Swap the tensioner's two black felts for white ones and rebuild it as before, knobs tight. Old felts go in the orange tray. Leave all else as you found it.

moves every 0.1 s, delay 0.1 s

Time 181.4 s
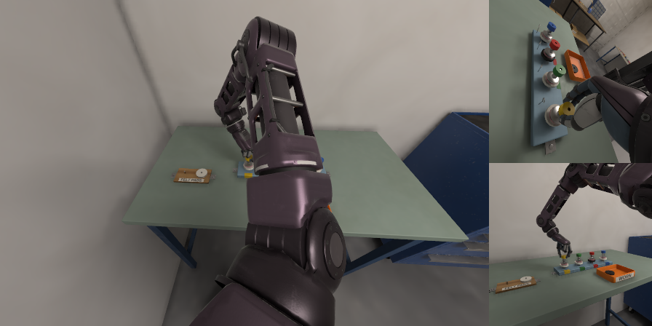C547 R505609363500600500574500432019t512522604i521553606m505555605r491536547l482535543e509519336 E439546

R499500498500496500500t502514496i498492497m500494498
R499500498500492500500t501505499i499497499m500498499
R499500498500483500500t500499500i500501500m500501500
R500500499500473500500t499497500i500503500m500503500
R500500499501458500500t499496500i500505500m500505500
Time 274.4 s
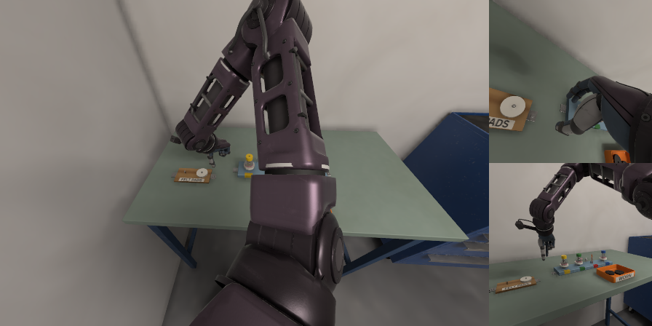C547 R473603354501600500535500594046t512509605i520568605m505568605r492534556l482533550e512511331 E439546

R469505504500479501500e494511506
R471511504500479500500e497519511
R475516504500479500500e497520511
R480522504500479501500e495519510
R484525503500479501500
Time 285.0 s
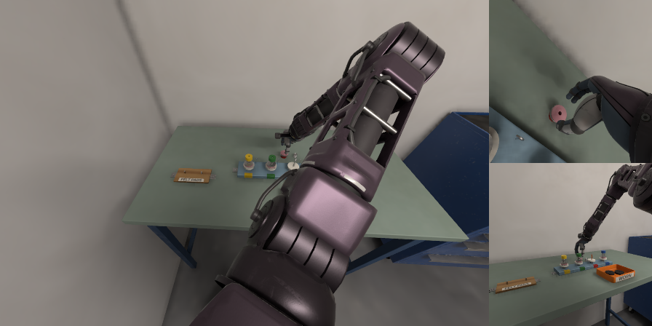C547 R544617384500600500500500600043t512512604i520567605m505568606r491534555l482533550e558520321 E439546

R499501500t500504500i500496500m500495500
R499506499t500505500i500498500m500497499l501500499
R500512499t500504500i500496500m500496500l501500500
R500516499t500504500m500498500l500500499
R500515499t500499500i500499500m501500500l500500501
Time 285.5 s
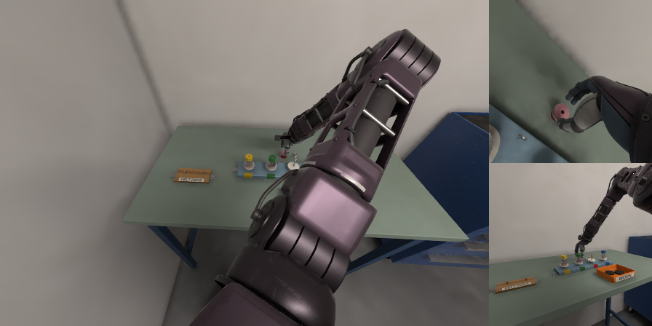C547 R544621384500600500500500600034t513516604i520563605m505563605r491534555l482533550e559524322 E439546

R499509499t500499500m501500500l500500501
Rt500499500l500500501
hold
Rl500500499
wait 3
R500499499
hold
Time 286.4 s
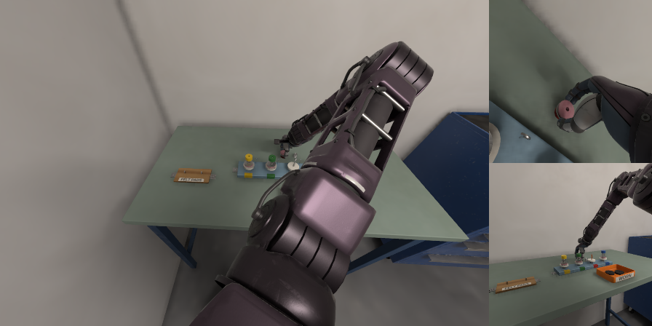C547 R544623384500600500500500600035t512516604i520563605m506563605r491534555l482533550e560526323 E439546

hold
R499500499
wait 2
Rt500505500i500495500m500495500
hold
Ri500495500m500495500
Rt500501500i500499500m500499500
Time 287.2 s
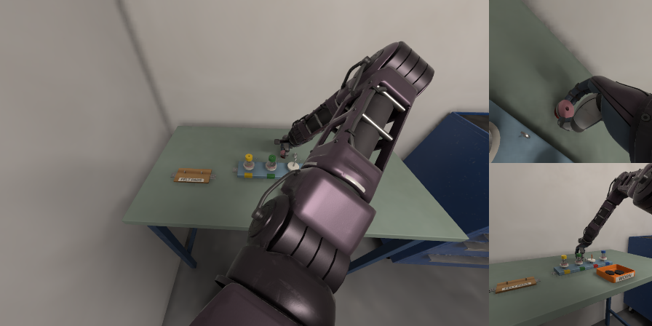C547 R545623384500600500500500600029t512518605i520560606m506560606r491534555l482533550e560526323 E439546

Rt501505499i500498499m499498499r500500499
Rr500500498l501501498
Ri500497499m500497499
Rt500505499r500500498
R499495499r500500498l500500498
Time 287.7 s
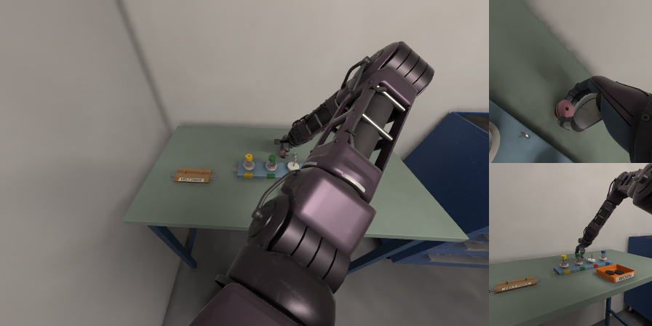C547 R545623384500600500500500600029t513518604i520560605m505559605r491534553l482534548e560526323 E439546

R499488499
R500476496
R500464492
R501459486
R502460481
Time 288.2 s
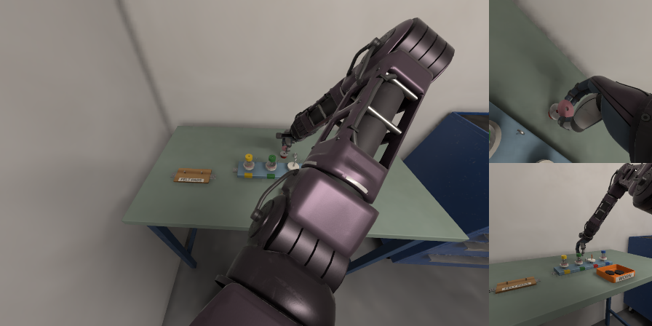C547 R545612382500600500500500600028t513518604i520560605m506559605r492534552l482533546e558515318 E439546

R503469476
R504479471
R505489465
R507497460
R506504463
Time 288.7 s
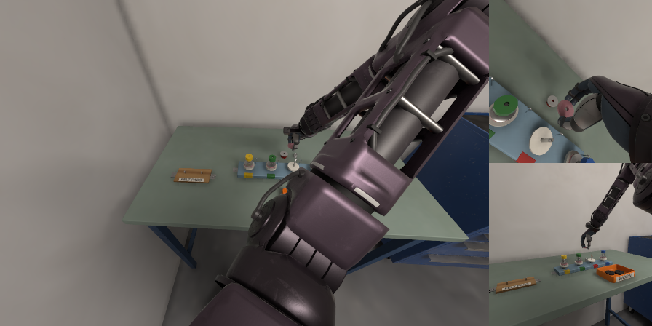C547 R548602367500600500500500600028t513518604i520560605m506559605r492534552l482533546e563506305 E439546

R504510473
R501511486
R499508495
hold
hold
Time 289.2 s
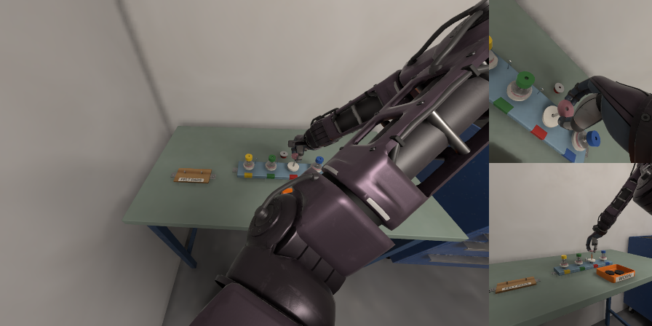C547 R549606360500600500500500600028t513518604i520560605m506559605r492534552l482533546e568509300 E439546

hold
R500501499
R501503499
R500506499e502504503
R499508499e502507505
R499516499e507515507
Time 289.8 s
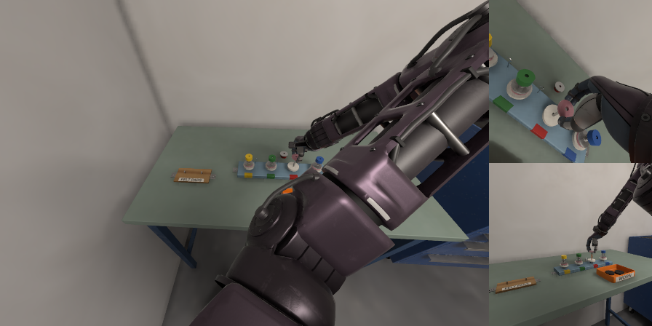C547 R549608360500600500500500600028t513518604i520560605m506559605r492534552l482533546e569510301 E439546

R499523499e510522509
R499523499
R498519500
R498510500
hold
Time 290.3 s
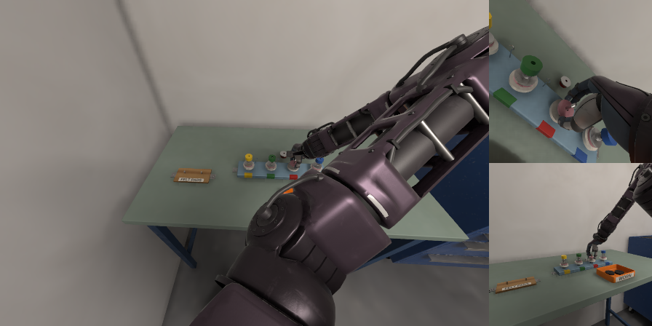C547 R549617360500600500500500600028t513518604i520560605m506559605r492534552l482533546e573519304 E439546

R499500499
hold
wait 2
R499501499
hold
hold
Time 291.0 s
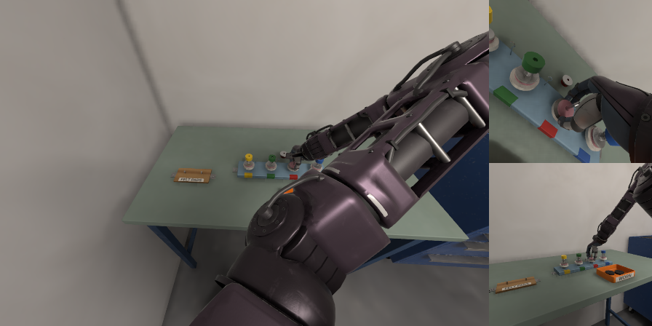C547 R549617360500600500500500600028t513518604i520560605m506559605r492534552l482533546e573519304 E439546

R499500500
hold
hold
Rt500502500i499498500m500499500
Rt500501500i500501500m500501500
Rt500498500i500502500m500502500
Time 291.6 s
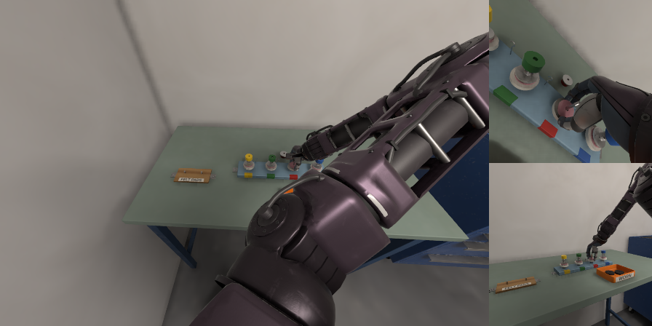C547 R549617360500600500500500600029t513518604i520560605m506559605r492534552l482533546e573519304 E439546

Rt500498500i500503500m500503500
Rt500498500i500502500
hold
R498496499
R498489499m500501500
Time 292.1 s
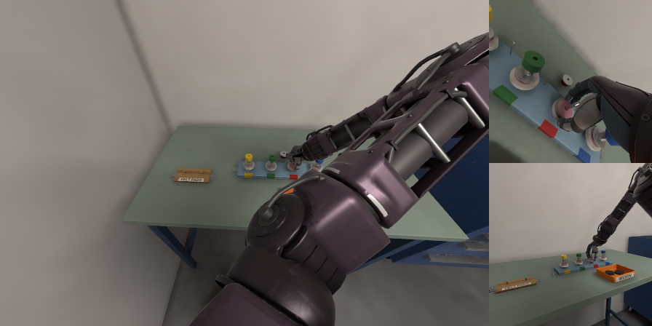C547 R549617360500600500500500600034t512516604i520563605m506562605r492534552l482533546e573519304 E439546

R499478499m500501500
R499466500m500501500r500500502l500500501
R498464505l500499502
R495470514
R493482526i500501500r500500502l501499502
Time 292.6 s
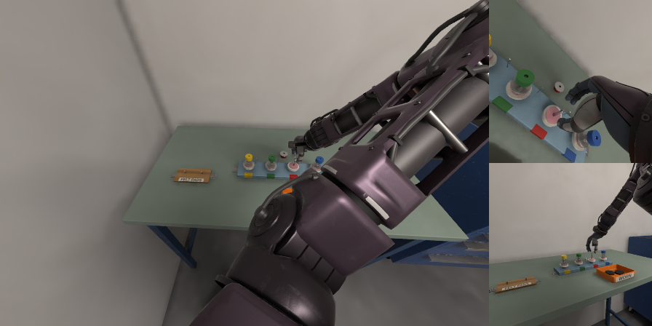C547 R549604362500600500500500600035t513516604i520563605m506563605r492534553l482533548e566507302 E439546

R491493537
R491503540r500500502
R491512537l500501501
R493521530
R495530523
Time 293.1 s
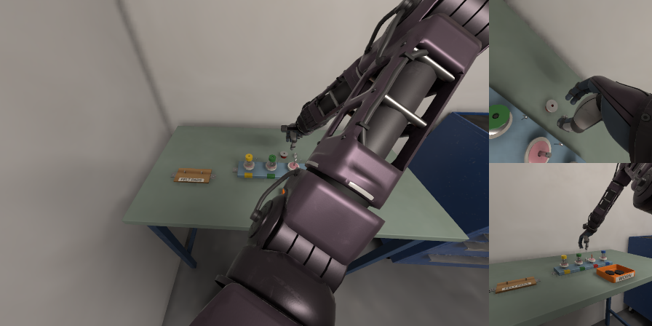C547 R546606379500600499500501600035t513516604i520564605m506563605r492534555l482533550e557510315 E439546

R496533516
R497530511
R498520506
R498510502
hold
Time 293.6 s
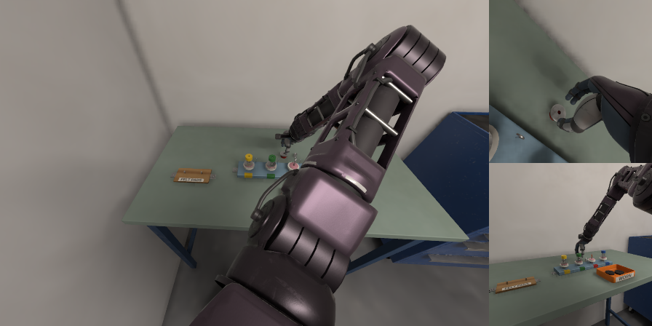C547 R544619384500600500500500600035t513516604i520564605m506563605r492534556l482533550e559522321 E439546

hold
hold
R499506499
R499513499
R499516500
R499514500
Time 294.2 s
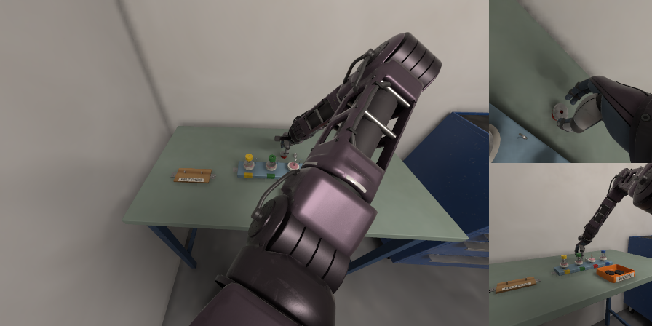C547 R544622384500600500500500600035t513516604i520564605m506563605r492534556l482533550e561525322 E439546

R499509500
hold
hold
hold
Rt500505500i500495500m500495500
hold
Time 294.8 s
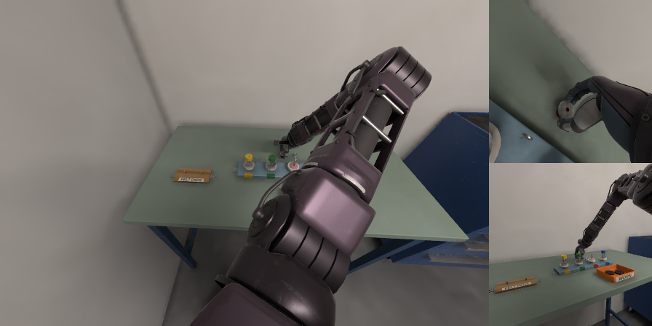C547 R544625384500600500500500600035t513516604i520564605m506563605r492534556l482533550e561528323 E439546

Rt500505500i500495500m500495500
Rt500499500m499500500
Rt500505499m500498499r500500499l500500499
Rr500500498l500500498
Rt501506499m500497499
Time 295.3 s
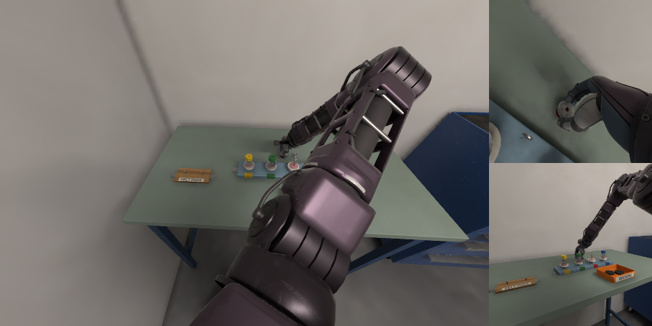C547 R544625384500600500500500600029t512518605i520559605m505560605r492534555l482533550e561527323 E439546

Rr500500497l500500498
R499495499l500500498
R499488499
R500476496t500505499r500501499
R501463491
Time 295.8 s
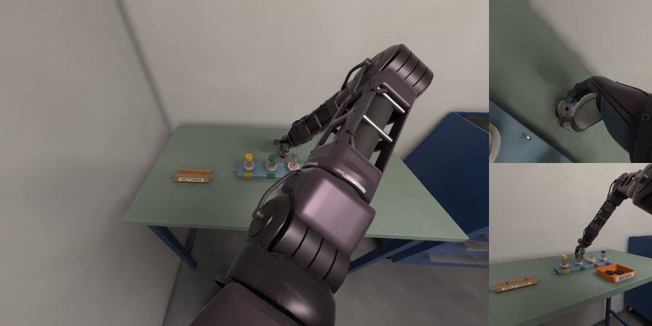C547 R544622384500600500500500600029t513518604i520560606m505560605r492534552l482533547e560524322 E439546

R502456485
R502458480
R503466476e495467477
R504476472e501475475
R506487466e511485473
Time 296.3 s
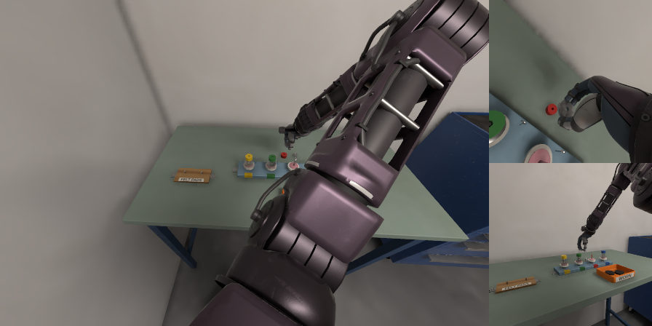C547 R546604376500600500500500600028t513518604i520560606m505560605r492535551l482533547e559507311 E439546

R507496461e520494471
R506504463e522502475
R504510473e519509485
R501511485e513510494
R500507494e505506500
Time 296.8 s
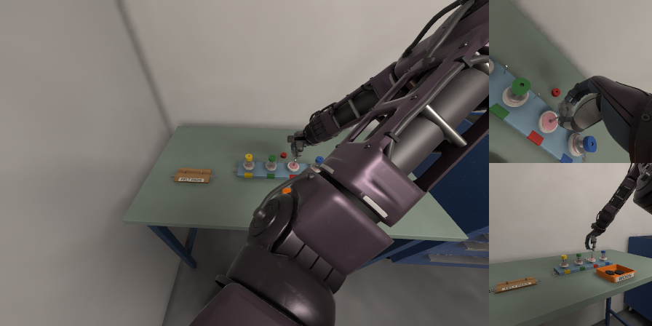C547 R549605361500600500500500600028t513518604i520560606m505560605r492535551l482533547e568508301 E439546

hold
hold
hold
R499501500
R499503499
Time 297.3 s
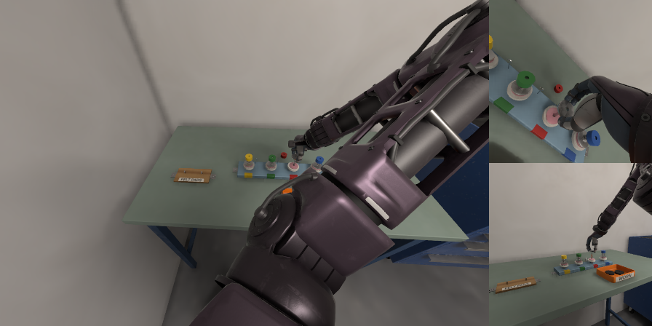C547 R549606360500600500500500600028t513518604i520560606m505560605r492535551l482533547e568509301 E439546

R499506499
R499508499
R499515500
R498521500
R499521500
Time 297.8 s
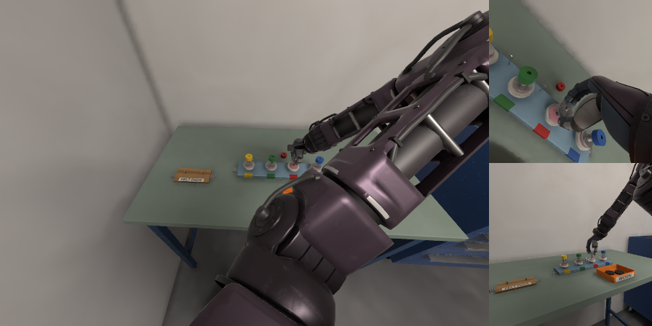C547 R549612360500600500500500600028t513518604i520560606m505560605r492535551l482533547e571514303 E439546

R499517499
R499510499i499497499m500498500r500500499
hold
hold
hold
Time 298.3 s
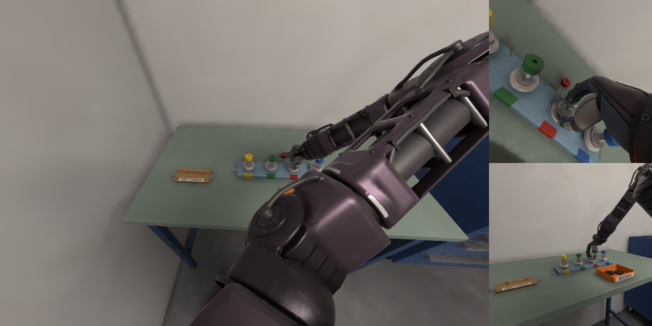C547 R549617360500600500500500600028t513518604i520560605m505560606r492535551l482533547e573519304 E439546

Rt500502500i500499500m500499500
Rt500501500i501500500m500500499
Rt500498500i500502500m500502500
Rt500497500i500503500m500503500
Rt500498500
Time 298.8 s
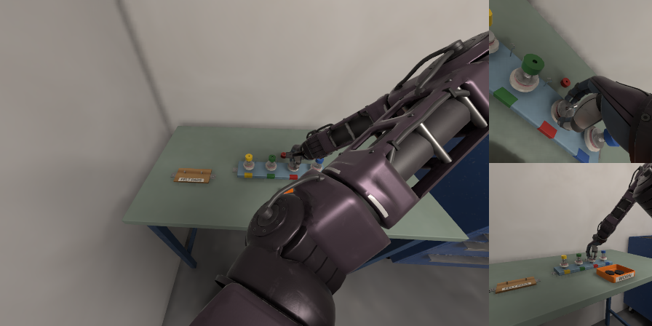C547 R549616360500600500500500600032t513517604i520561605m505561605r492535551l482533547e573519304 E439546

Rm500502500r500500501l500500501
R498496499r500500502
R498490499
R499480499r500500502l501500501
R499469499l501500501
R500467505r500500502l500500501
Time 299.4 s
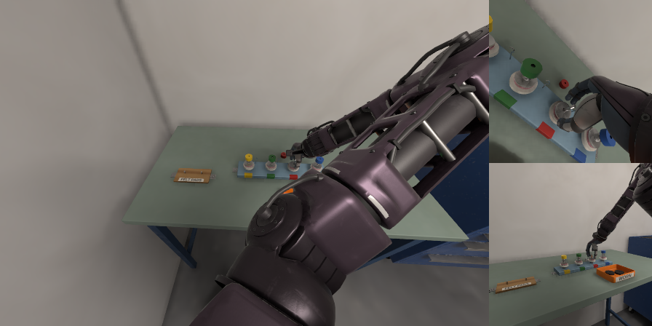C547 R549612360500600500500500600035t512516604i520563605m505563605r492535553l482533548e570513302 E439546

R503472514l500500501
R508483526l500500501
R512492536r500499501
R513502539l500500501
R512512536
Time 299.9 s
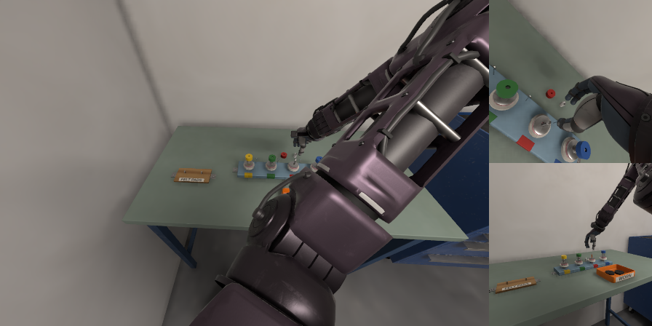C547 R553602371500600500500500600035t512515604i520563605m505563605r492534555l482533549e562507307 E439546

R510522528
R508531522
R505533516l501500500
R503530511
R501520505
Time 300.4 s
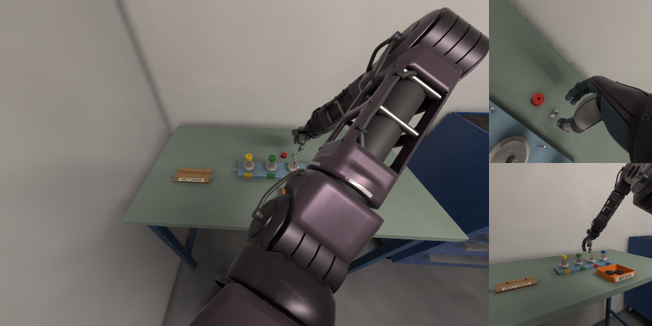C547 R557615382500600499500501600035t512515604i520563605m505563605r492534555l482533550e563520317 E439546

R499510502
hold
R499500499
hold
hold
R499507499t500505500i500496500m500495500
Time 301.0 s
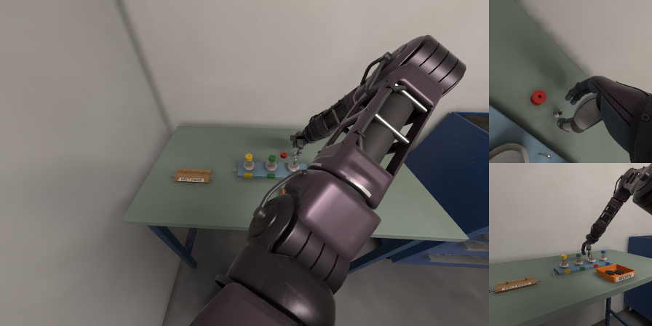C547 R557619384500600500500500600035t512515604i520563605m505563605r492534555l482533550e565523318 E439546

R499515499i499498500m500497500
R499519499t500504500i500496500m500496500
R499517500t500504499m500498499
R499510500t500499500i501500500m500499500
Rt500499500i500499500
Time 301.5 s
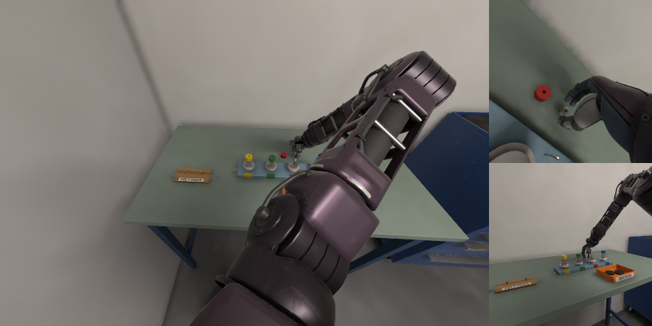C547 R557625383500600500500500600025t513521604i520559605m505559605r492534555l482533550e567530319 E439546

Rt500499500
hold
hold
Rt500504500i500495500m500495500
hold
Ri500495500m500495500
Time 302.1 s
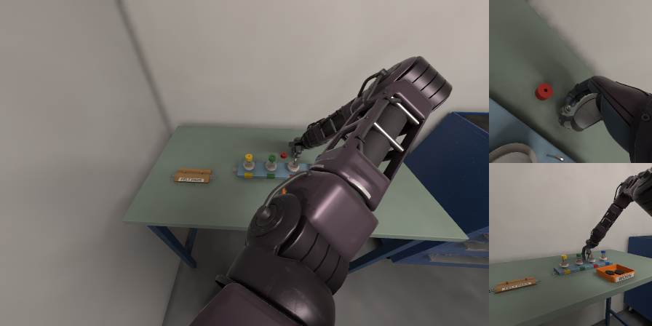C547 R557626384500600500500500600020t513523604i520555605m505556605r492534555l482533550e567530319 E439546

Rt500503500i500495500m500494500
Rt500503500i500495500m500495500
Rt500503500i500495500m500494500
Rt500503501i500494500m500494500
Rt500504501i500494500m500494500
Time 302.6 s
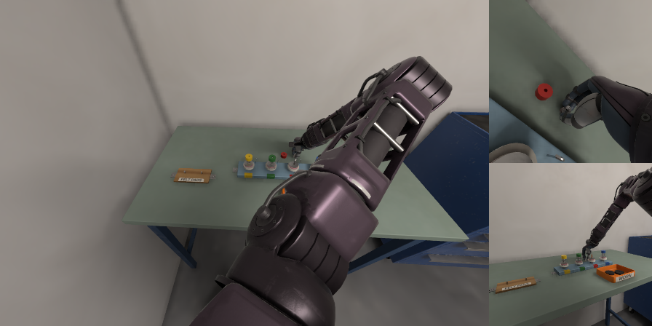C547 R557626384500600500500500600009t513526604i520548606m505548606r492534555l482533550e567530319 E439546

Rt500499500i500494500m500499500
Rt500505498i499498499m500498498
Rt500506498i499499499m500498498r500500498l500500499
Rt501508498i499497498m500496498l500500498
Ri500498499m500496499r500500498
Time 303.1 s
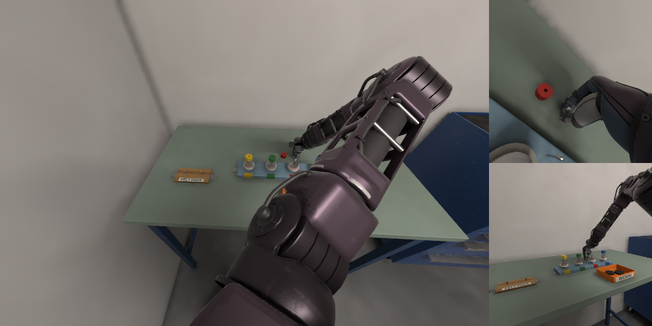C547 R557626384500600500500500600007t512526605i520544606m505546605r492534554l482533549e567530319 E439546

Ri500499499r500501498l500500498
R499495499
R499488499
R498475496
R495461490
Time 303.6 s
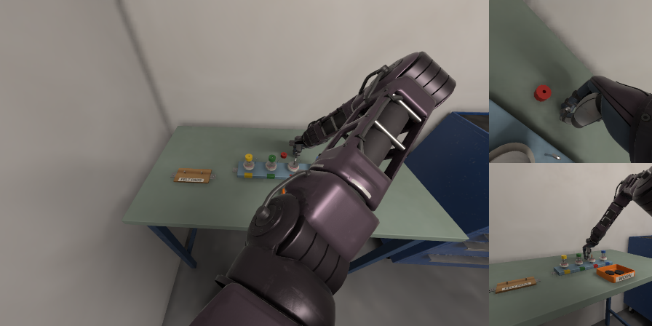C547 R557622383500600500500500600007t512525605i520543606m506546606r492534552l482533547e566526318 E439546

R493452485
R492451481
R490459478
R489470474
R487482468e499479477
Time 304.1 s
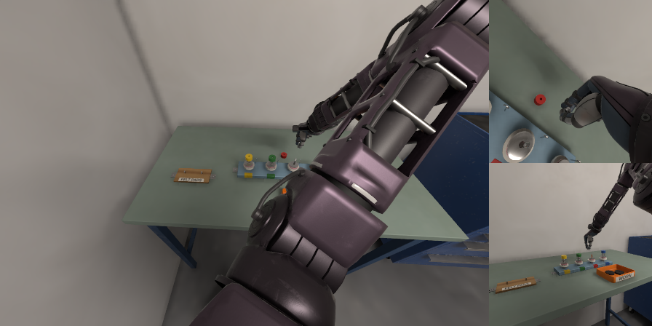C547 R554602374500600500500500600007t512525605i520543606m506546606r492534552l482533547e561507308 E439546

R486493463
R486502465
R489510474
R493512485
hold
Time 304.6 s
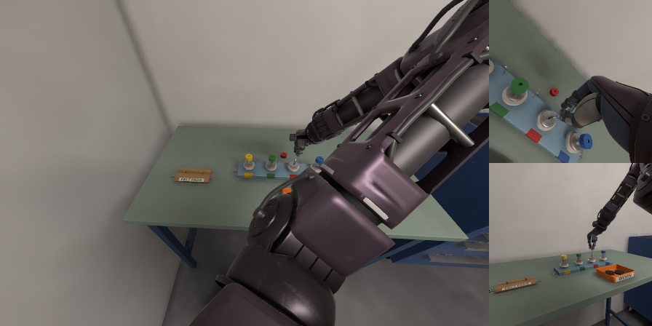C547 R549603361500600500500500600007t512525605i520543606m506546606r492534552l482533547e566506300 E439546

hold
R499500499
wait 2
R499501501
R499503502
R499505502
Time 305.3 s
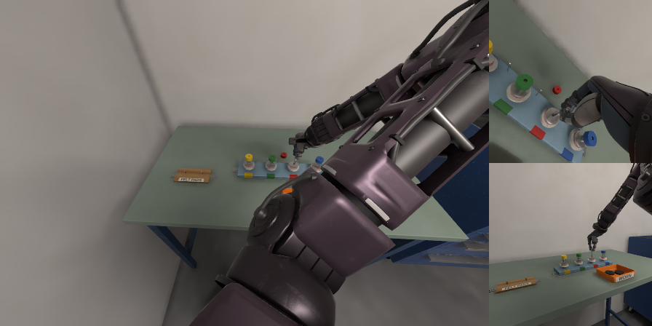C547 R549604361500600500500500600007t512525605i520543606m506546606r492534552l482533547e567507300 E439546

R499507500
R498513499
R498517499
R498518500
R499515500
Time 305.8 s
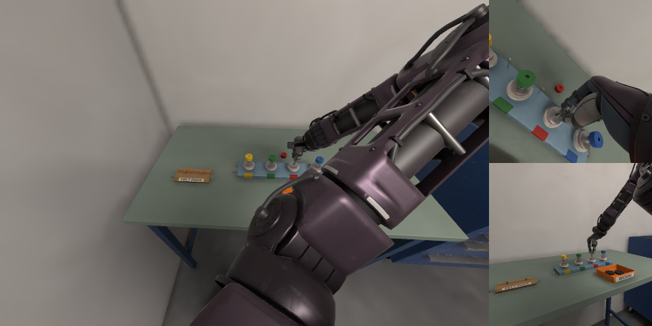C547 R549609361500600500500500600007t512525605i520544606m506546606r492534552l482533547e570513302 E439546

hold
R499503499
hold
hold
hold
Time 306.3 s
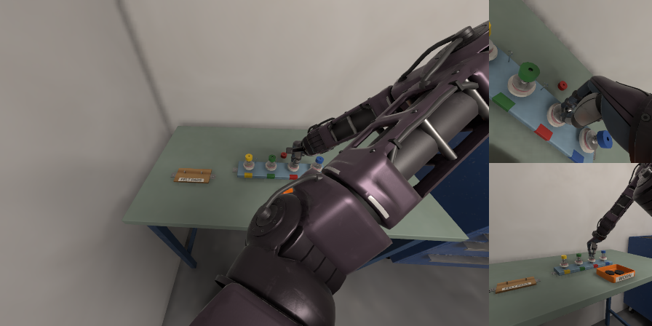C547 R549613361500600500500500600007t512525605i520544606m506546606r492534552l482533547e572515303 E439546

R499499500t501504500m500498500
R499498500t500499500i500501500m500499500
Rt500498500i500502501m500502500
R499497499t500496499i500505500m500505499
R499494499t500491499i499514500m500513499r500500501l500500501
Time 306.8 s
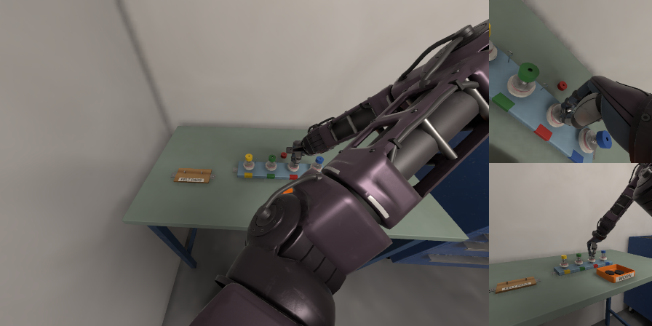C547 R549612361500600500500500600011t512523605i520545606m506548606r492534552l482533547e571515303 E439546

R498490500t500486499i500522498m500518499r500500502
R498484500t500492500i500517499m500514500
R498480501t500498500i500509499m500507500r500500502l500500501
R497479509l500500501
R495482519t500502500l500500501
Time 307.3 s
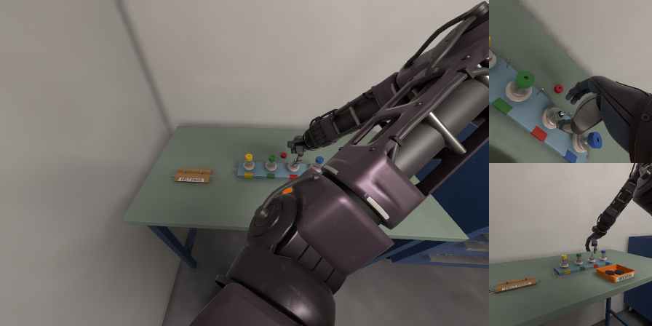C547 R548605362500600500500500600038t512513604i520564605m506564605r492534554l482533548e567508301 E439546

R493490531l500500501
R491498538
R491509538r500499501
R492519533l501500501
R494530525
